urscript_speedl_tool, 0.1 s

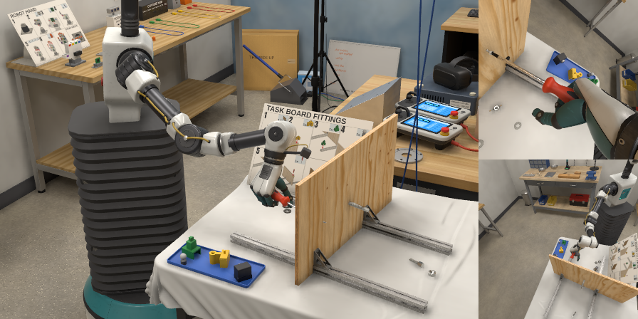R 71 983 1696, 18 96 20, -62 27 -74, 0, tips 53 18 120, 18 30 101, 6 34 68, -9 34 61, -22 37 55. Base. Camera 1853, -1 44 90, 100 3 0

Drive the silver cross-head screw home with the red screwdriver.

speedl(in_tool([0.003, -0.023, -0.001, 0.36, 0.00, 0.11]), a=5)
rq_move(254)
set_thumb([0.000, 0.000, 0.000])
set_index([0.000, 0.000, 0.000])
set_middle([0.000, 0.000, 0.000])
set_ring([0.000, 0.000, 0.000])
set_little([0.000, 0.000, 0.000])
set_base([0.000, 0.000, 0.00])
